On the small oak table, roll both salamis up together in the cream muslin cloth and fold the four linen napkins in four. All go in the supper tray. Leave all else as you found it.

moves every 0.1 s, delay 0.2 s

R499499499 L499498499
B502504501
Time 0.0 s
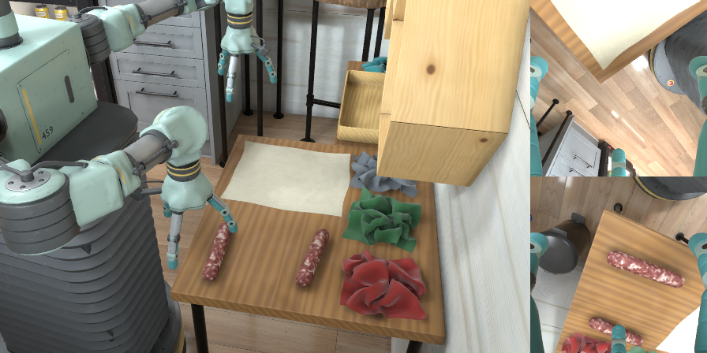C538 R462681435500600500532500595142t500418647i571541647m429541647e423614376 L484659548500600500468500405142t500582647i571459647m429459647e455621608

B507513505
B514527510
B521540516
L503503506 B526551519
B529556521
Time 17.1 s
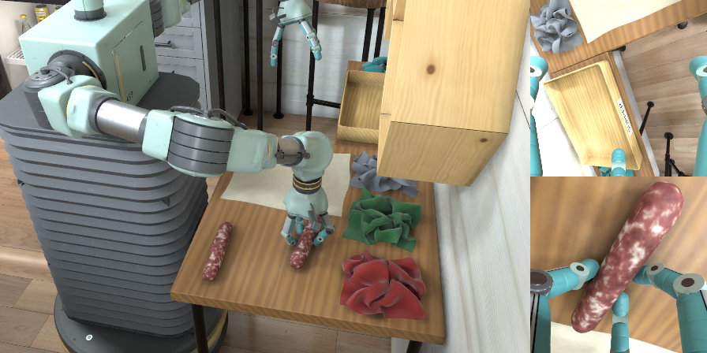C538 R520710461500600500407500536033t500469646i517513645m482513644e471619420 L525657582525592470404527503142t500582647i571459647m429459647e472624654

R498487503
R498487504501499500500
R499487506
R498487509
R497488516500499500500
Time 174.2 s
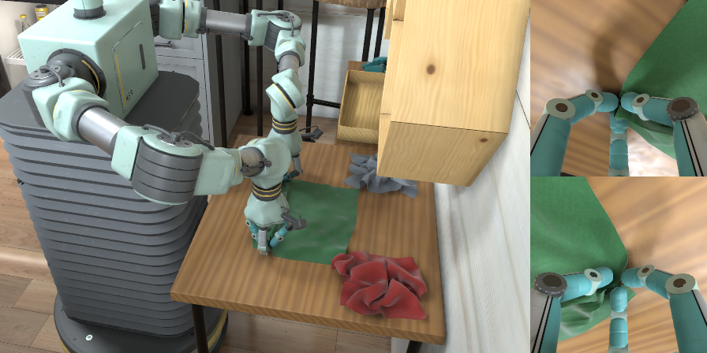C538 R499711456501600500405500469011t500485644i510506643m489506643e460620407 L510711517500600500574501433005t500511643i508495643m491495643e510641586

Ri498499500 Lt500499500i497502499m504502499
R500499502i498499499m503498499 Lt500498500
Rt500502500i497498499
Rm503498499 Li496502499m505502498
Rm503498499 L499500500t500498499
Rt500503499i497498499 Li495502498
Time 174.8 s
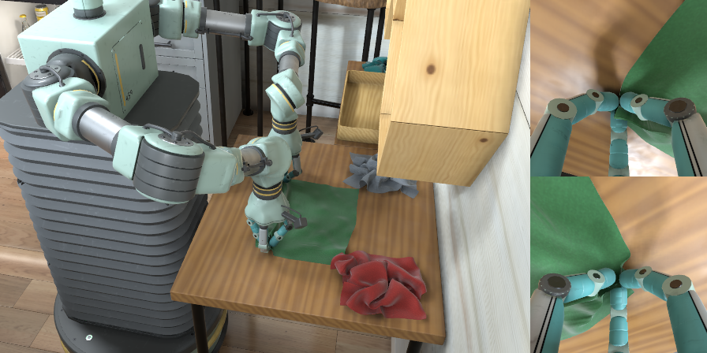C538 R499711457501600500405501469006t500488644i508505643m491505643e460620407 L510711517500600500574500433004t500511644i508496644m491495644e510641586

Rm504498498 Lt500497499m506503498
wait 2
Rt500503499 Lm506503497
R501500499m503498499 L502500501t500498499i496501498m505502497
R504499496t500499501i501500501m500500501 L506500503t500501501i500499501m501500500
R505499495t500494502i507504503m494503502 L507499504500500499500t500507502i506495502m494496502
R502499495499500499500t500492502i508505503m493504502 L504499504501500497500t500509502i508494502m492495502
R499499497497500497500t500489502i510505502m490506502 L500499503501500496500t500512502i510493502m490494502
R496499499496500496500t500490502m491505502 L497499503502500496500t500510502i507496502m491494502
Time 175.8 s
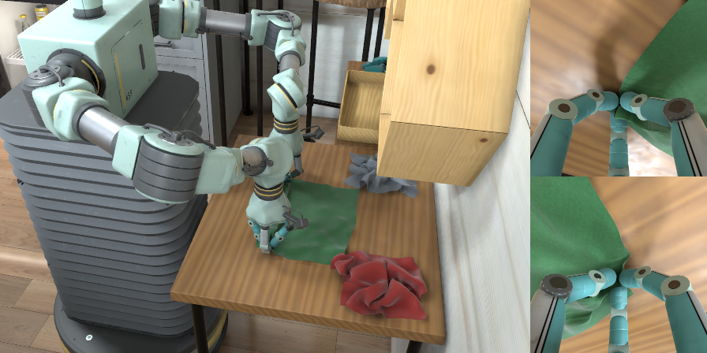C538 R500711456501600500405500469007t500488645i509505644m490506644e460620407 L511711517500600500574500433006t500511645i509495645m490495645e510641586

R495499500496500496500t500490502i507504501m489506502 L496499503502500495500t500510502i506497501m490494502
R494499500497500496500t500492501m490506502 L495499503502500495500t500508501m491494502
R494498500497500496500t500492500i504503500m489507502 L495499503502500495500t500507500i504498500m489493501
R494498500497500496500t500498500m490507503e502495503 L495499503501500495500t500501500
R494498500496500496500i503502500m489508503e503495504 L495499503502500495500t500500499i504498500m489493501
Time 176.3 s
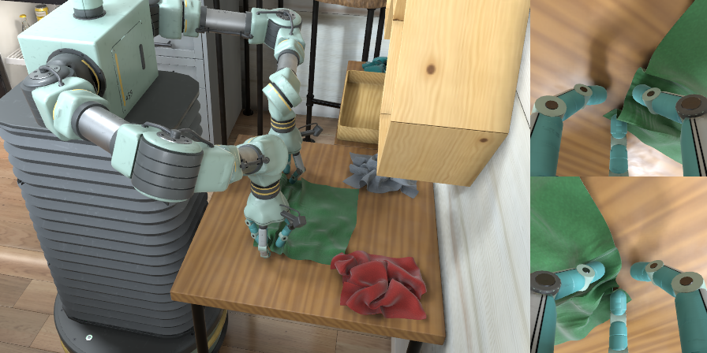C538 R500710455505600496405503469032t500474647i520512647m481510645e460619407 L511710518506600502574497433031t500526647i520489647m481489646e510639586

R494498500496500496500m490507502 L495499503502500495500
R493499500496500496500t500498500i504502501m489508502 L495498503502500495500t500502500i504498500m490494502
R493499500495500496500i503502500m490507502 L495498503502500494500t500502500i503498500
R492499500495500495500t500496499i505503500m489508501 L495498504502500493500t500504500i504497500m491494502
R492499501494500494500 L495498504503500493500
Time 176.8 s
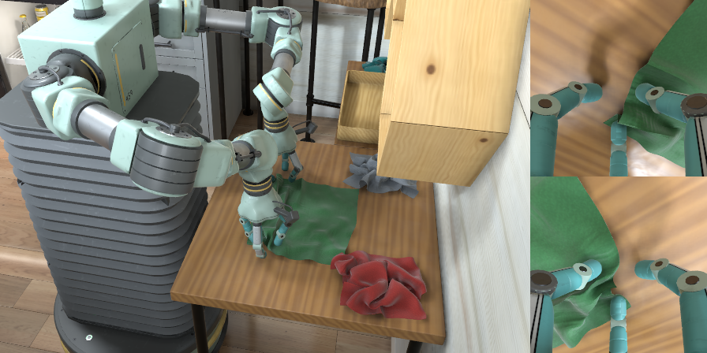C538 R498710455510599491405507469043t500471647i524514647m473515646e460617407 L510710519512599504573494432043t500529647i524486647m472484646e510638585

R491499501494500494500t500495500i505502500m489508501 L495498504503500493500t500505500i504497500m491494501
R491498501494500494500 L495498504503500493500m492494501
R492498500494500494500t500495500i504502500m489508501 L495498504503500492500t500505500i505498500m491493501
R492498500495500494500m490508502 L495498504503500492500
R491498501495500495500t500497500i503502500m490508502 L494498504502500493500t500504500i503498500m493494501
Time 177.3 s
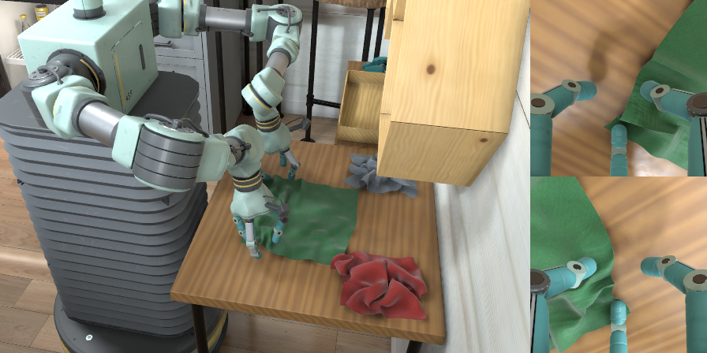C538 R495709455517597484406512468056t500465647i530517647m467519646e461615409 L509709520521597507573489432055t500534647i529483647m466481646e511636583

R490499501 L493499505t500502500
R490500502t500498500 L491500505501500498500t500502500i502499500
R490501501499500499500i501501500 L490501505
R489501501t500498500i502501500 L490501505t500502500i502499500
R489501501 L490500505
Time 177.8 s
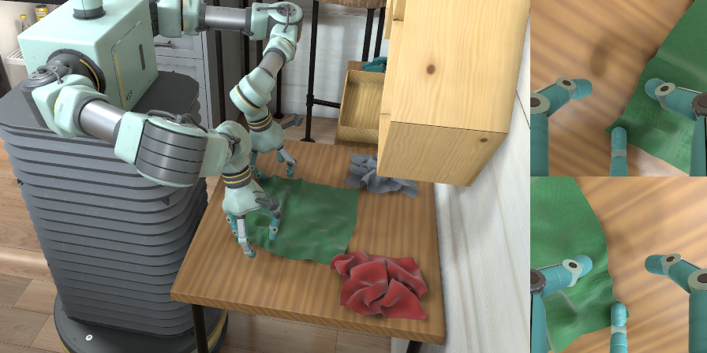C538 R492707455523595479407515468064t500461647i534519647m464521646e462615410 L507708521529595509572484432064t500539647i533480647m463479646e511634581

R489501501t500498500i502501500m491507501 L490500505t500502500m495495502
R489501501t500499500 L490500505
R489501502t500498500i501501500 L490501505t500502500i502499500m495495501
R489501502t500499500i501501500 L490501505t500501500m495495501
R489501501t500498500i502501500m491506501 L490501505t500502500m494495501
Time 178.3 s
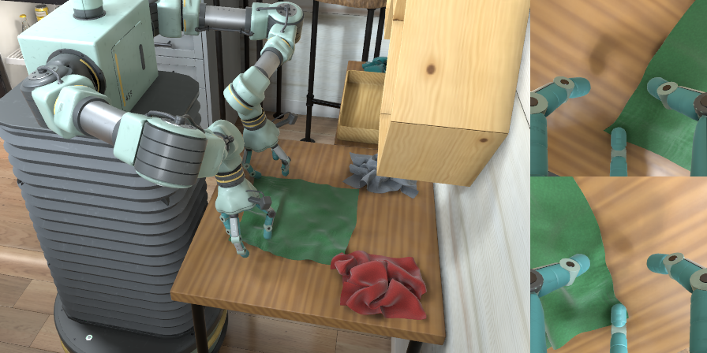C538 R489707455523595479407516468067t500459647i535520647m463522646e461615409 L503707523529595509572485432067t500541647i535480647m463478647e511634581

R489501501 L490501505t500501500
R490501501 L491501504
Rm493506502
Lm495495500
hold
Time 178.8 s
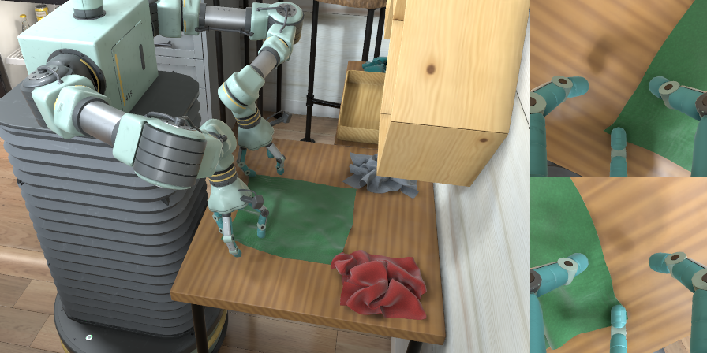C538 R485707456523595479407516468071t500457647i537521647m461522646e461615409 L500707524529595509572485432070t500543647i537479647m462478647e511634581

Lm495496500
Rm493506501
Lm496497501
hold
R498501497m494506501
R498501494
R497501491 Lm497497501
R497501490
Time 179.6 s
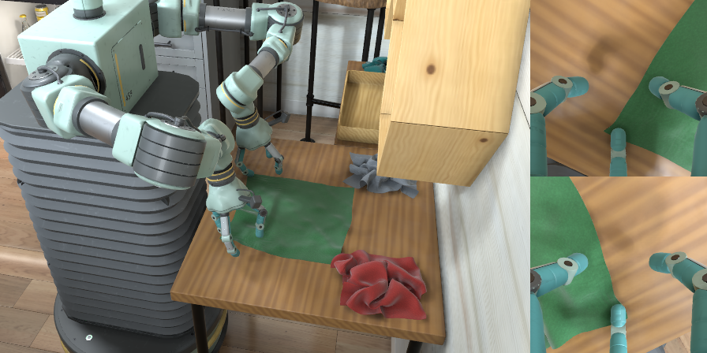C538 R484707456523595479407516468071t500457647i537521647m461522647e461615409 L499707525529595509572485432070t500543647i537479647m462478647e511634580

R497502490m496505501 Lm497498501
R498501491m497505501 L499500501
R499498493m498505501 L499497501
R500494496t500501500i499500500m502501500e499493500 L500493501i499500500m499499500
R503490498t500503499i496498499m504499499 L503489499501500499500t500496499i495503499m505503499
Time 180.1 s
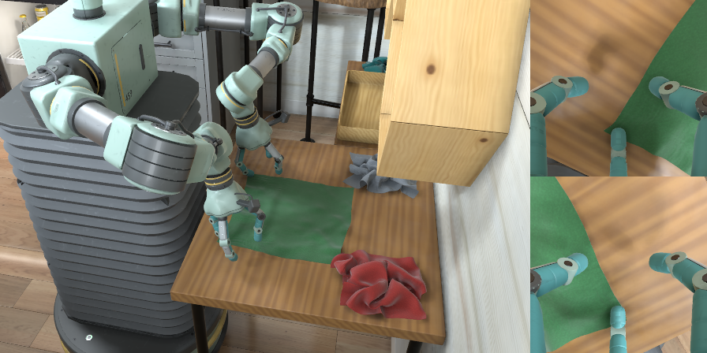C538 R483707453523595480407515468072t500457647i537521647m459522647e458615406 L499707525529595509572485432070t500543647i537479647m462478647e511634580

R506488501498500498500t500503500i497499500m503498499 L507487497501500498500t500497500i498501500m503502500
R510490502498500498500i498499500m504497500 L511490496501500497500t500499500m501501500
R512494502498500497500i498499500m502498500 L513494495501500497500t500496500i494503499m505503499
R515497502498500497500t500505499i494496499m506495499 L515498494501500497500t500498500i499501500m503502500
R516498502497500497500t500504500i497498500m504497500 L516499493501500497500i497502499m504502499
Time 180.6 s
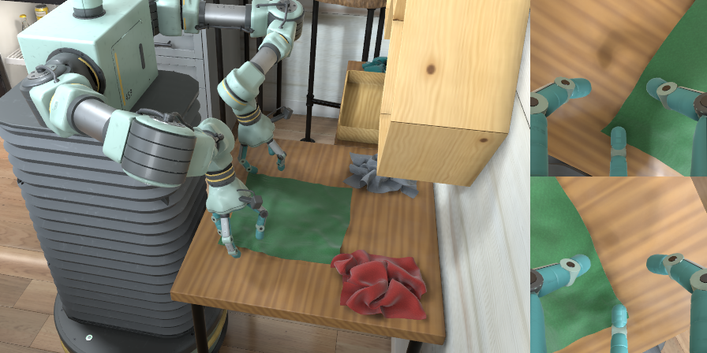C538 R486704452524595478407516468066t500460646i535520646m463522647e458612406 L502704523531595510571484432065t500540646i534480647m464479647e511631579

R516499502497500497500m504497500 L517499493501500496500t500494499i493504499m507504499
R516499502497500497500i498499500 L517499493501500496500t500499500i500500501m501501500
R516499502t500505499i493496498m507496498 L516499493501500496500t500497500i496502500m504502500
R516499502498500497500t500501500i499500500m501500500 L516499492501500496500t500498501i500500501m501501501
R515499501498500497500t500503499i497498499m504498499 L516499493t500499500i497502499m502501500
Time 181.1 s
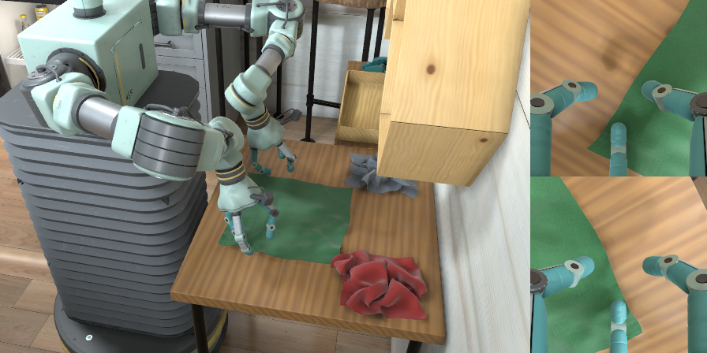C538 R492704452528593475407519467056t500464646i531518646m468518646e461611409 L509704520535593512571482431053t500535646i529483646m470483646e511629577

R514499502498500497500t500501501i500500501m501500501 L515499493501500497500t500495499i493504498m506504498
R513499501498500498500t500501500i499499500 L513499495500500497500t500499500i499501500m501501500
R511499502498500498500t500504499i494497499m505497499 L511499495500500497500t500496499i496502499m504503499
R507499501t500501500i500500501m500499500 L507499498500500498500t500499501i503498501m499499501
Rt500503500i497498500m504497499 L503499499t500498500i498501500m502501500
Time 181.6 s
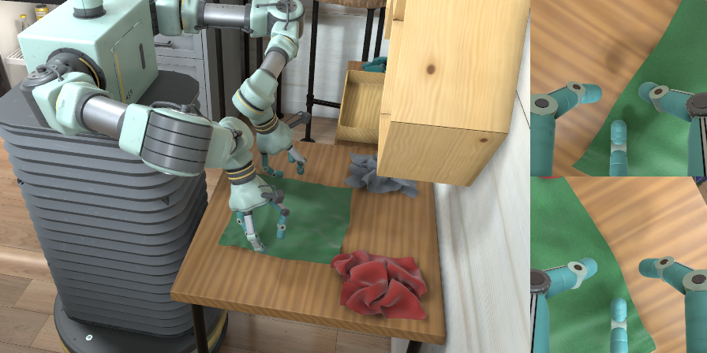C538 R498704452530591472408521467049t500467646i527516646m472516646e464612412 L515704518539591513570480431044t500532646i524486645m474485645e511628574

Rt500500501i502501501m499501501 Lt500502501i502499501m499499501
Rt500501500i497498499m503499500 Lt500501501i502499501
Rt500499501i502501501m499501501
hold
R499500501 L499500500e500498498
R499502501 L499503500t500499499e500497497
R499505501 L498505500e500496496
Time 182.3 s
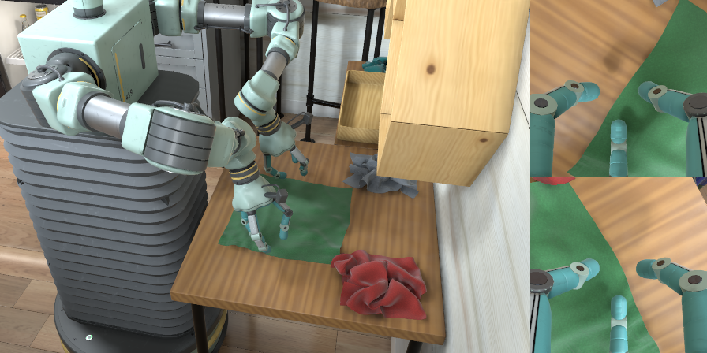C538 R500704452531590471408521466044t500469647i526515646m474515646e465612413 L517704517540591513570479431046t500532647i526485647m474485646e511628573

R498506501 L497507500e500498496
R498507500500499500500 L497507500e500499496
R498507500 L497506500e500502498
R498506500 L498505501
hold
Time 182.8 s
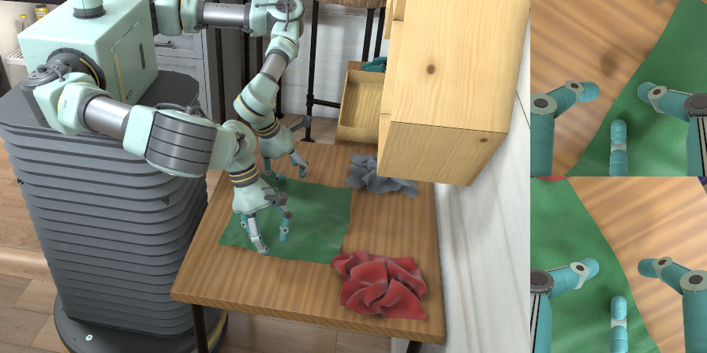C538 R500706452531590471408521466046t500469647i527515647m474515647e465613413 L516706516540591513570479431045t500531646i527484647m474485646e511627571

R500500501 L500501501
R503499500 L503499500
R506499500m499501501 L506499499
R508499499m498501501 L508499499
R509499499 L509499499
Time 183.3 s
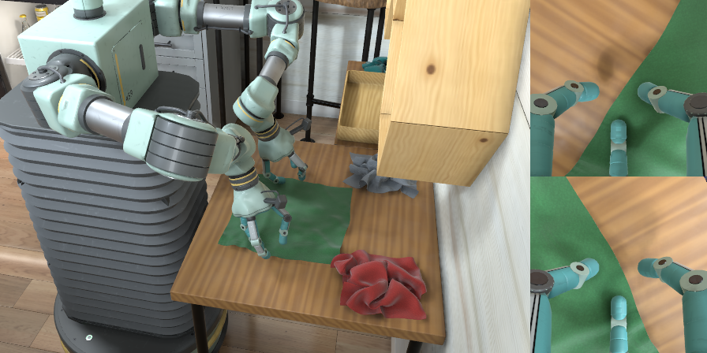C538 R500708452532591472408521466045t500469647i527515647m474515646e465615413 L516708516540591513570479431045t500531646i527484647m474485646e511628571

R509499498e502498502 L509499499
R509499499 L509499499
R509499499m497501501 L508499499
R508499499m497501500 L508499499
R508499499 L508499499
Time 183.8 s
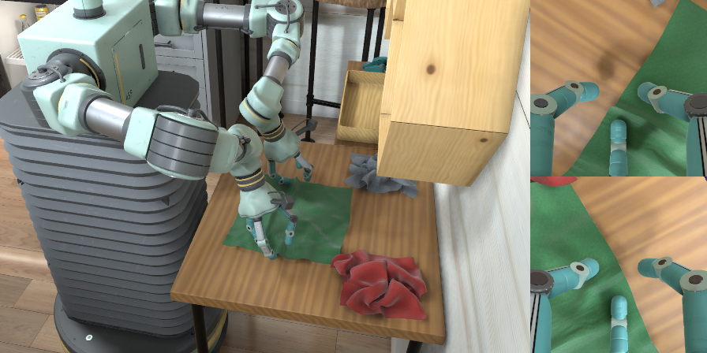C538 R504708451531591472408521466046t500469647i527515647m474515647e465614414 L520708516540591513570479431045t500531646i527484647m474485646e511627571

R507499499 L507499499
hold
Rm498500501
Lm499500501
hold
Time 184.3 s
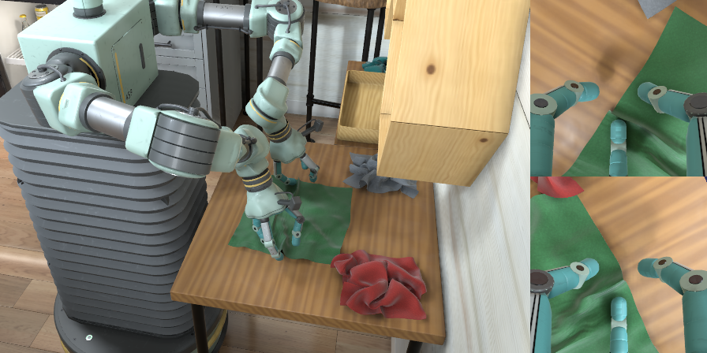C538 R507708451531591472408521466047t500469647i527515647m473516646e466614414 L523708515540591513570479431045t500531646i527484647m474485646e511628571

hold
R501501499503500504500 L501500501498500504500m498500500
R502502499507500507500 L502501501497500509500
R502502498509500510500m498500501 L503502502495500513500m498499500
R502503498510500511500 L503503501495500514500
R502503498510500511500 L503503502495500514500
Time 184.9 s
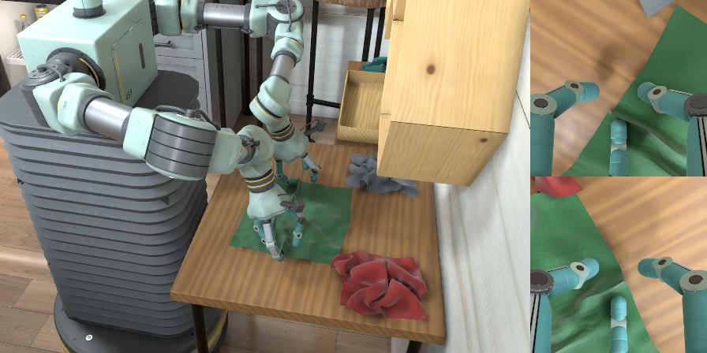C538 R507708451529592474408519466046t500469647i527515647m473515646e465614413 L523708515537592512570481431045t500531646i527484647m474485646e511628573

R502504498510500512500 L503503502495500514500
R502504499510500512500m497501501 L502503502495500514500m497499501
R501504499510500512500 L502504502495500514500
R501504499510500511500m496501501 L502504501495500514500
R501504501510500510500t500502500i499499500m498500501 L501504499495500514500t500498500i498501500m500500501
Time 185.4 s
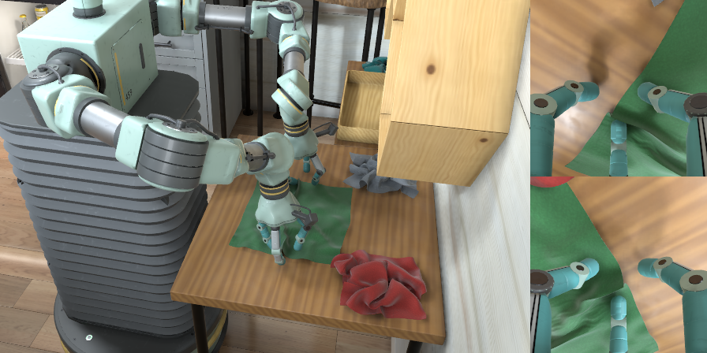C538 R508709450513598488406509468045t500469647i527515647m474515646e462616409 L524709515517598506573491432045t500531646i527484647m474485646e511632579

R503504513507500508500t500505498i494497498m504498499 L498503487496500510500i495503499m503502500
R504503525t500504500i497498500m502499501 L495502476i497502500m501501501
R504501526t500503499i496498499m502499500 L494501476t500498500i497502499m501501500
R501501516t500505499i494496498m505497499 Lt500495499i494504498m505504499
R499501505t500507498i490494496m508495497 L498501496t500493498i490506496m508505497
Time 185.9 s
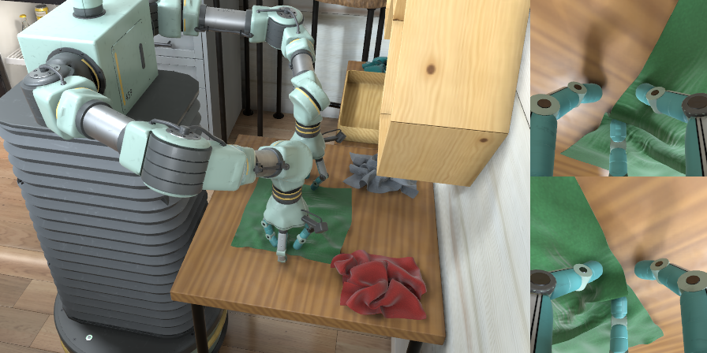C538 R509711453500600500405500469038t500473646i523513646m478514645e463619410 L524711512500600500574500433039t500528646i524486646m477486646e511636579

Lt500493498m508505497
R498500499t500505499i494497498m505496498 L499500502t500495499i494504498m506504498
Ri496498499m503498499 L499500503t500496499i496502499m504503499
R499499498t500503500m503498500 Lt500497500
R499499498i498499500 L500499503t500497500i497501500m502502500
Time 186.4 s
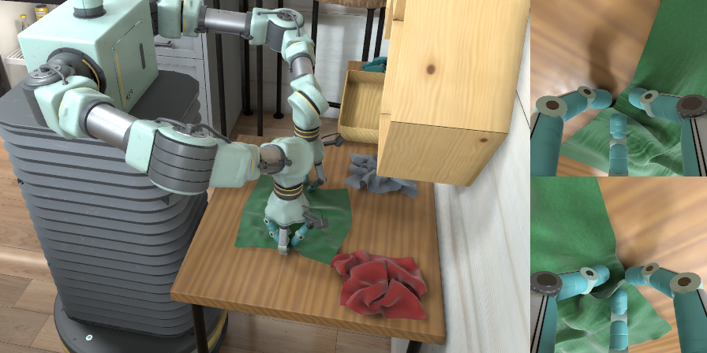C538 R510711456500600500405500469018t500481644i514508643m486508643e465620412 L523711509500600500574500433019t500520644i514492643m486491643e511636576

R499499498t500502500i498499500m502499500 L500499503i498501500m502501500
R499499498t500502500i498499500m502499499 L500499503t500498500i498501500m503501500
Rt500502500i498499500m502499499 L500499503t500498500i498502500
R498499499t500502500i498499500m502499500 L499499503t500498500i498502500m503501500
R498499499t500502500i498499500m502499500 L499499503t500498500i497501500
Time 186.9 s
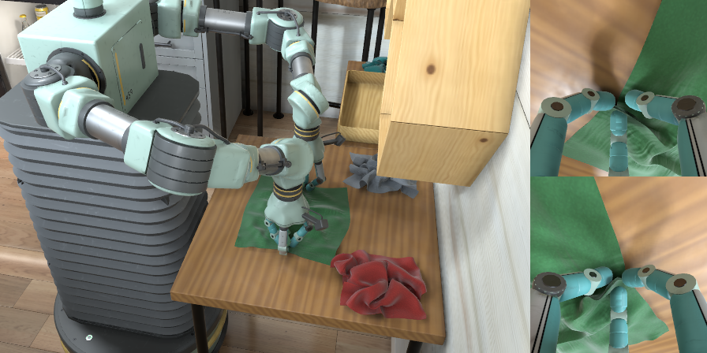C538 R509711455500600500405500469012t500485644i511506642m488507643e464620412 L523711509500600500574500433012t500516644i511494643m489493643e511636577

R498499498t500502500i498499500m502499500 L499499503t500498500i497501500m502502500
Rt500502500i498499500m502499500 L500499503t500497500m502502499
R499499498t500502500i498499500m502499500 L500499503i498501499m503502499
Rt500502500m502499500 Lt500497500i497502499
R499499499i497498499m502499499 L499499503m503502499
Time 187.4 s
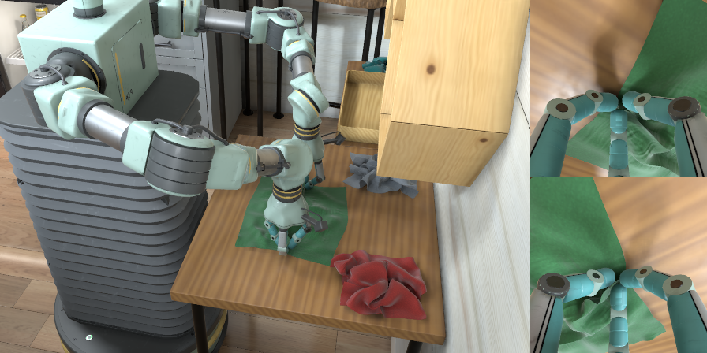C538 R509711455500600500405500469007t500487644i509505643m491505643e464620411 L523711510500600500574500433006t500513644i508495643m491495643e511636578

Rt500502500m503498499 Lm503502499
Rt500502499i497498499 Lt500498500i496501499m504502499
R499499500t500502499
Rt500503499i497498499 Lt500497499i496502498m505502498
hold
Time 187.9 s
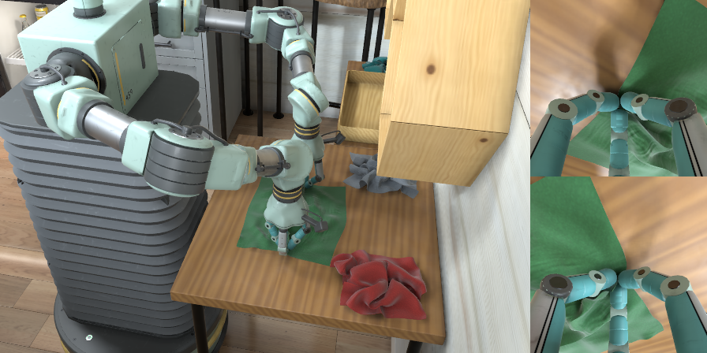C538 R509711454500600500405500469003t500489644i507504643m493504643e464620411 L524711511500600500574499433004t500511644i508496643m491496644e511636579

Lt500497499i495502498
Rm503499499
hold
Rm503498499 Lt500497499m506502498
Rt500503499i497498498
hold
Ri496498498
Lt500496498m506503497
hold
Rt500504499i496497498m503498499 Li494502497
Rt500508497i491495495m508495496 Lt500492496i489505494m511506494
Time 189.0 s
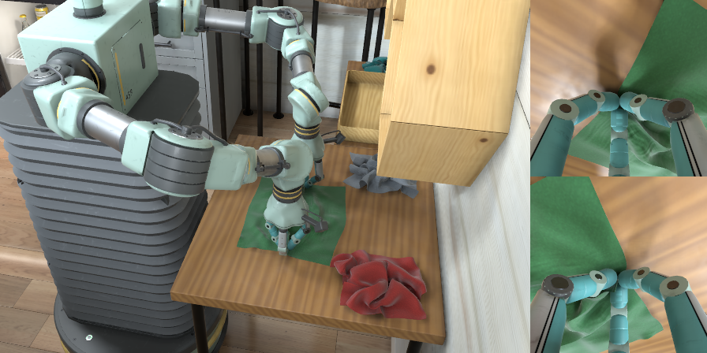C538 R509711454500600500405500469002t500490644i507504644m493504643e464620411 L524711511500600500574499433002t500510644i508497644m491496644e511636579

R499498500t500509496i490494494m509494494 L500498501t500491496i488506493m512506493
Ri489493494m510494494 L500497501m513506493
R499497500t500509496 L500496501
R499493501i490494494 L499493501
R499489500m509493494 L498489501
R499485500t500510495 L498485502t500491495i488506493
R499484500i489494493 L498484502
